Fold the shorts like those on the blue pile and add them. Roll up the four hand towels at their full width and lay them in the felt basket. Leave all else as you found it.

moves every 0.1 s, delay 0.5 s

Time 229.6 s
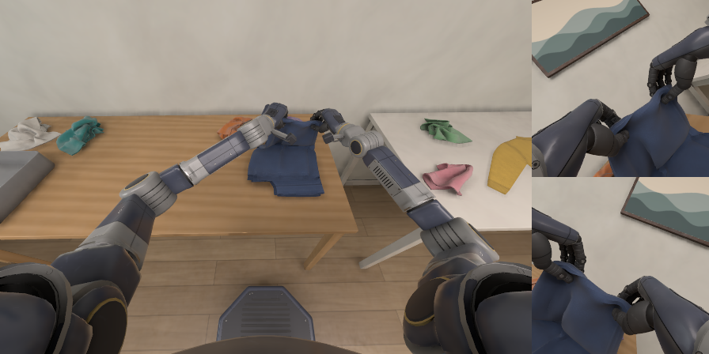C551 R547606399464574556491437577003t519545622i522564626m504562625r488555620l473557609e602599281 L515603398523580556465561428000t521454622i519438626m504443625r487448621l473446610e428592309 E500552

R499509490 L500510488502500499500
R499509490502500500500 L499510489502499499500
R500509491503500500500 L499509489503500500500
R499508491503500500500 L499509489503500500500
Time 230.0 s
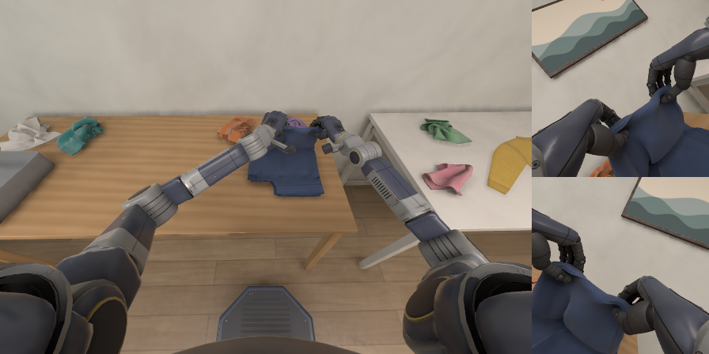C551 R547611395464572559490434575003t519545622i522564626m504562625r488555620l473557609e602603276 L516607394524577558466563431000t521454622i519437626m504443625r487448621l473446610e428599305 E500552

R499508490502501500500 L500510488e500511489
R499510490502501500500 L500511488502500499500e500511489
R500511490503500500500 L499513489503500499500
R500511490 L499514489
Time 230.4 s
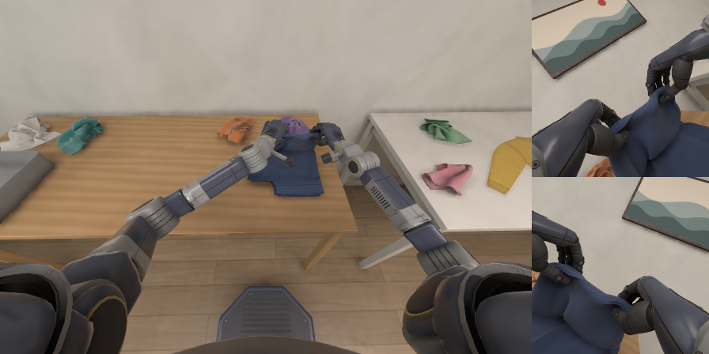C551 R547615391464570561491432573003t519545622i522564626m504562625r488555620l473557609e601607271 L516612389524575561466566433000t521454622i519437626m504443625r487448621l473446610e428606299 E500552

R500511490502500500500 L499513489502500500500
R499512490503500500500 L499513490503500500500
R499512490 L499514490
R500512490502500500500 L499514489502500500500
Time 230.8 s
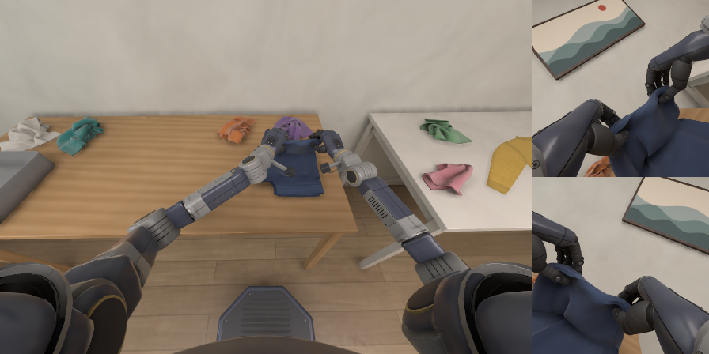C551 R547619388464568564491429570003t519545621i522564626m504562625r488555620l473557609e599611266 L516617385525573564467568435000t521454622i519437626m504443625r487448621l473446610e428611294 E500552

R499510491502500500500 L499512490503499499500
R499506494 L500507493
R500502497501500500500
hold
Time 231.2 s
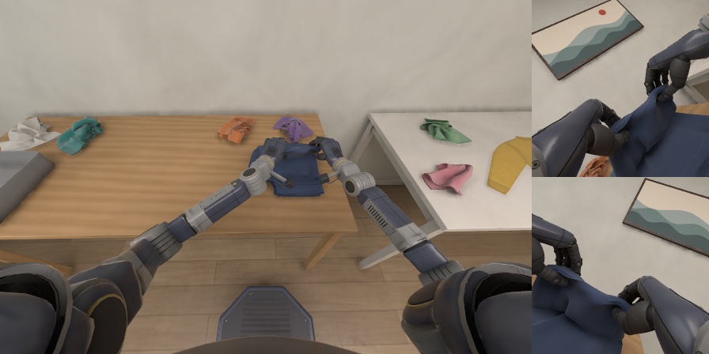C551 R547624384464565567491426567003t519545621i522564626m504562625r488555620l473557609e600612261 L516623381525570567467571438000t521454622i519437626m504443625r487448621l473446610e429618287 E500552

R499499500
hold
hold
L499499499
